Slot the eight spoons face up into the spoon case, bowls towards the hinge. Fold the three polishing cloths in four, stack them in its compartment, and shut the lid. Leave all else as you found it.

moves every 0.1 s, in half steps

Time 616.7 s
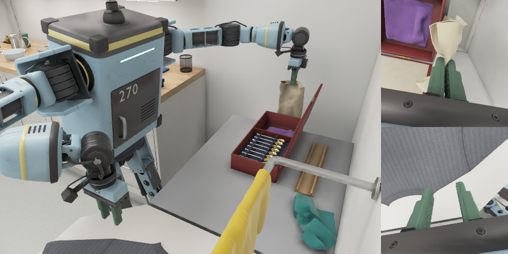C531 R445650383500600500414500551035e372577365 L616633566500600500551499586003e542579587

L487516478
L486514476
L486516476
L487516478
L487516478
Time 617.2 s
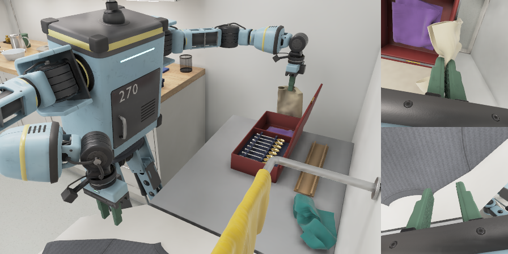C531 R445650383500600500414500551035e372577365 L613637560500600500551499586003e542581589

L485516479
L485516479
L487516478
L486516476
L486516476
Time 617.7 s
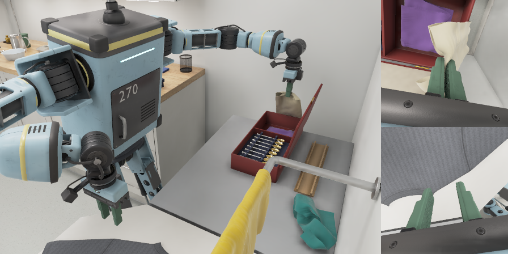C531 R445650383500600500414500551035e372577365 L609641553500600500551499586003e541583589

L486514476e502498499
L486514476
L487514478498500501500
L485516479
L485516479
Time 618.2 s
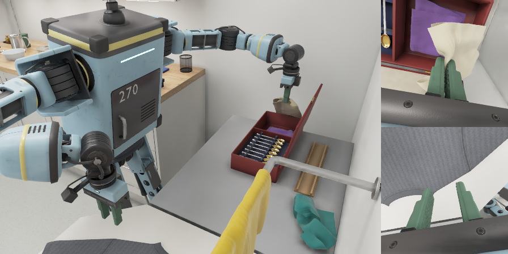C531 R445650383500600500414500551035e372577365 L605646546500600500551500586003e541584589

L487516478
L488514477
L488512481
L490510485
L492508488
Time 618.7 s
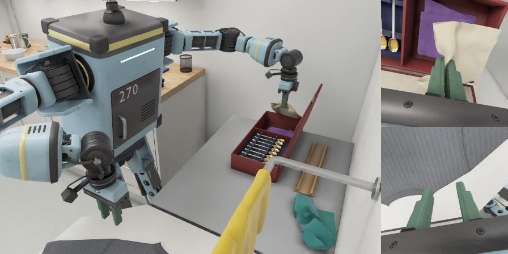C531 R445650383500600500414500551035e372577365 L602649542500600500551500586003e541585588

L494506492
L497504495
hold
L499500498
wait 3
L499500498
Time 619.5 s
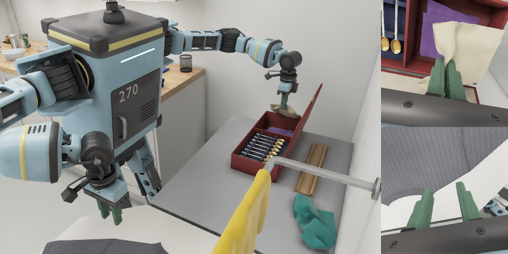C531 R445650383500600500414500551035e372577365 L601650540500600500551500586003e542586588

L496502497
L493506495
L489510492
L486512489
L486512489
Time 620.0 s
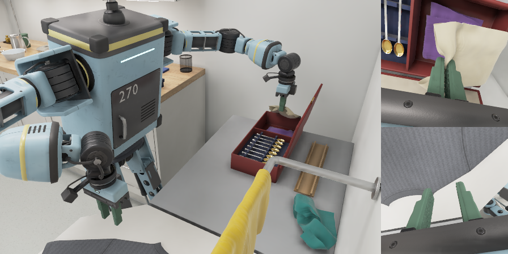C531 R445650383500600500414500551035e372577365 L599652539500600500551500586003e541587588

L485514487
L483514488
L484514486
L485512487
L487512487
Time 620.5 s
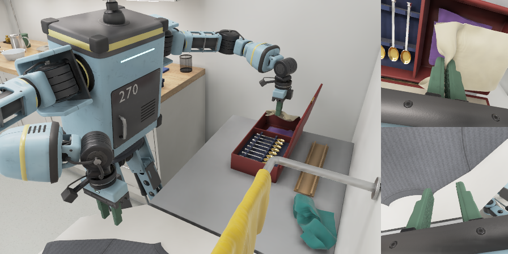C531 R445650383500600500414500551035e372577365 L594656535500600500551500586003e541588588

L487512487
L487512487
L488510486
L490510485
L490512485
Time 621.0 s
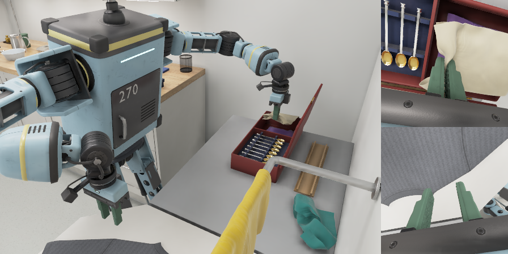C531 R445650383500600500414500551035e372577365 L591659531500600500551500586003e541589587

L489512487
L489510487e504498494
L490508489
L493506490
L495506494
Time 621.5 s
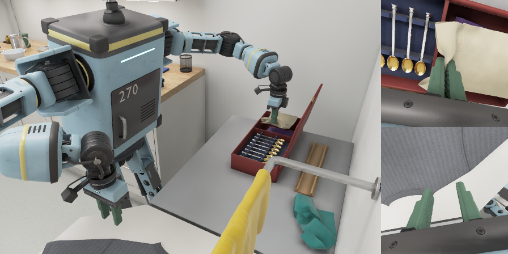C531 R445650383500600500414500551035e372577365 L589661528500600500551500586003e542590586

L497504495
hold
hold
hold
hold
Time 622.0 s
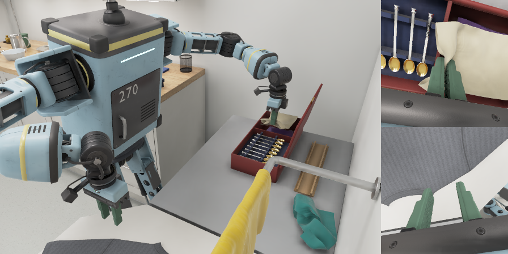C531 R445650383500600500414500551035e372577365 L588662527500600500551500586003e542590586

hold
hold
hold
L499500498
L498502496
L497504495
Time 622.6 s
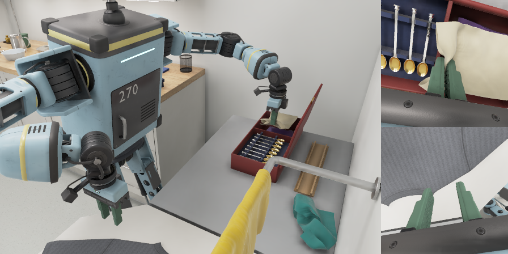C531 R445650383500600500414500551035e372577365 L588662526500600500551500586003e542590586

L497506490
L496506488
L496508488
L497508490
L497508490
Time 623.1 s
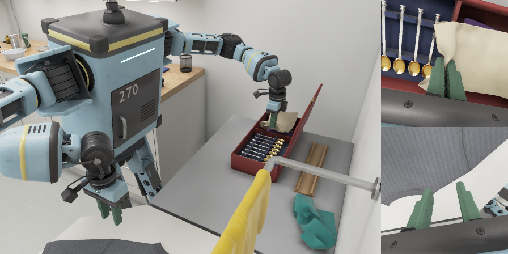C531 R445650383500600500414500551035e372577365 L587664524500600500551500586003e543591584

L496506488
L497506490
L499504494
L498502496
L499500498
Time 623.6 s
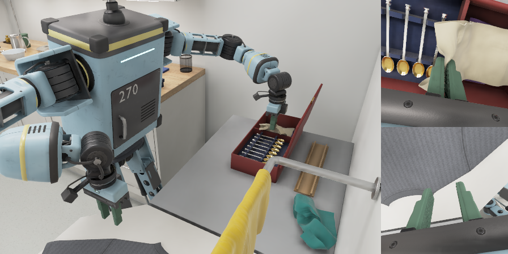C531 R445650383500600500414500551035e372577365 L587666521500600500551500586003e543592582

hold
hold
L501500502
L504500504
L507500510
L510500515
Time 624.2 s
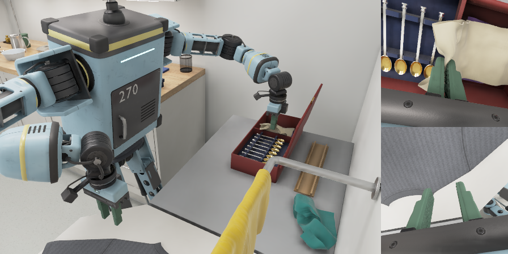C531 R445650383500600500414500551035e372577365 L588666523500600500551500586003e543592582

L512502519
L514502520
L515502521
L515500521
L514502520
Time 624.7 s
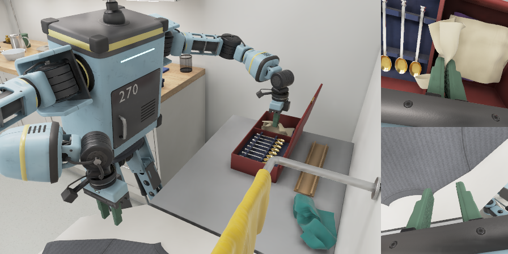C531 R445650383500600500414500551035e372577365 L591666528500600500551500586003e542592584

L513502521
L513504521498500501500
L514504520495500503500
L514506520493500504500
L513506518493500504500
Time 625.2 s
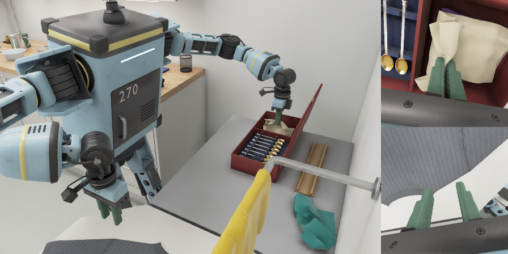C531 R445650383500600500414500551035e372577365 L595667534498600496551505586003e541592586

L512508519492500506500
L511508517492500506500
L513508516491500504500
L513508516491500504500
L512508519491500504500
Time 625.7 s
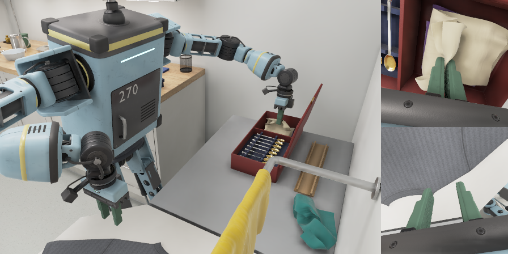C531 R445650383500600500414500551035e372577365 L599669539493599488551514585003e541594586

L511510517491500504500
L510510515491500504500
L508512512492500506500
L508512512490500507500e504504489
L505514511489500505500
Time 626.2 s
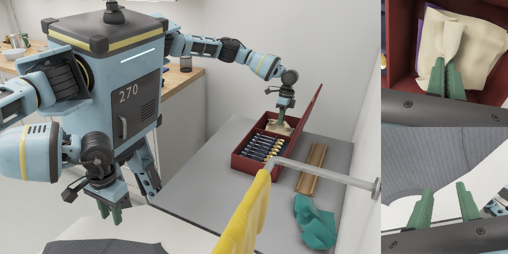C531 R445650383500600500414500551035e372577365 L601673543487597479550525583003e541596585

L506512513489500505500
L505514511490500507500
L507514510490500507500
L508512512491500504500
L507512510491500504500
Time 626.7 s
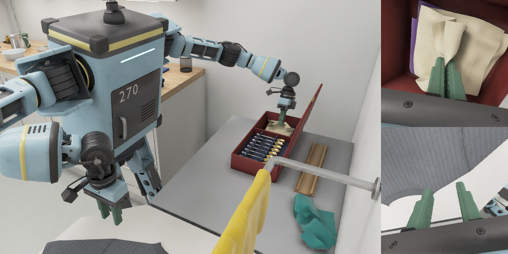C531 R445650383500600500414500551035e372577365 L603676546482594470548535580003e542600581

L506512508494500505500
L504514504494500505500
L504514504493500504500
L503514505495500503500
L503512505495500503500
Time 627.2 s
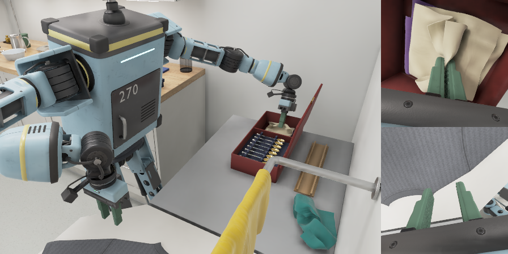C531 R445650383500600500414500551035e372577365 L604680548478591464547542578003e543604572

L502510504
L501508502496500502500
L501504502e506508450
L500502500e504504462
L498502501
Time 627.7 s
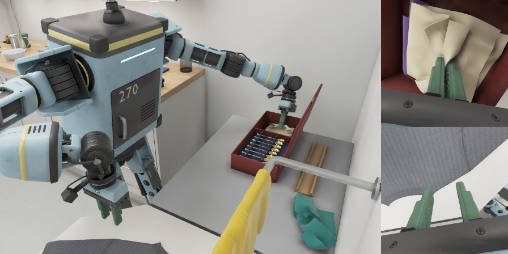C531 R445650383500600500414500551035e372577365 L604681548477589461546545577003e545606561

hold
hold
hold
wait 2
L499498498498500501510
L500498496498500501512e500498513
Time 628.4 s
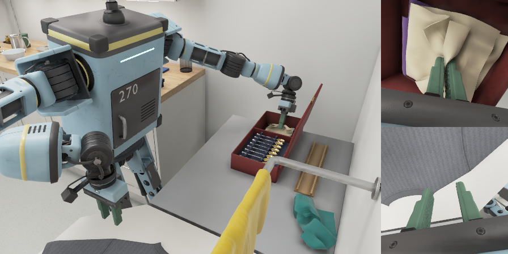C531 R445650383500600500414500551035e372577365 L604682548477589461546545576011e544606561

L499498494e497496530
L495498494501500502508
L494494492
L494496492500500500508
L495496494
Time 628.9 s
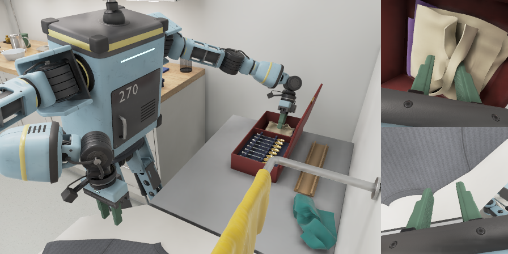C531 R445650383500600500414500551035e372577365 L603681546476589462546545577031e544605570

L495496494500500500508
L496496493
L496496493500500500504
L497496495
L498498496
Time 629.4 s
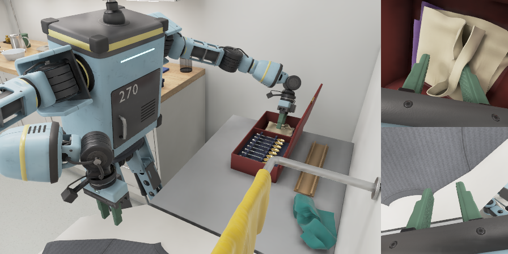C531 R445650383500600500414500551035e372577365 L602679545477589462546545577043e543604574

L499496498
L500494500502500499500
L502492504504500496500
L503490505506500495500
L502486504507500496500
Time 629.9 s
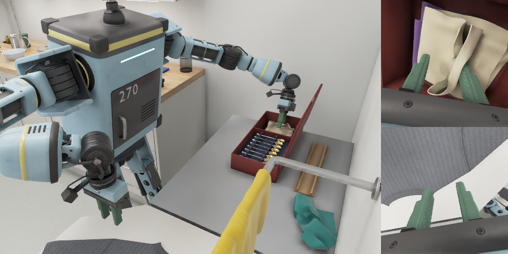C531 R445650383500600500414500551035e372577365 L602678545478591464547542578043e542602577

L502482504511500495500
L504482503512500492500
L501482502513500491500
L497482499517500489500
L497482495519500488497
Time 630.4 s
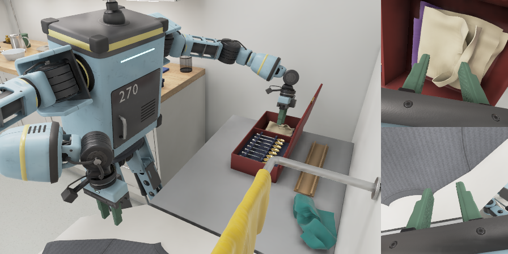C531 R445650383500600500414500551035e372577365 L602673545486596476550528582043e541597584

L496484491521500487497
L494484487521500487490
L492486488518500491500
L491488487516500492490
L491492487513500491500
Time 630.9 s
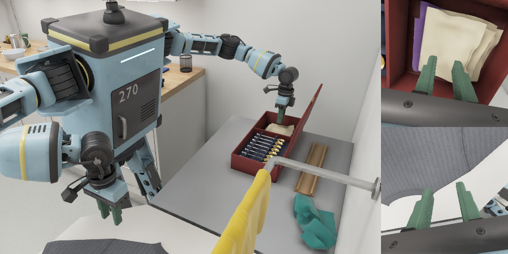C531 R445650383500600500414500551035e372577365 L600669542496600494551507586020e541592586

L494494487510500493500
L496496491507500496500
L495498494
L496500497502500499500
L500500500
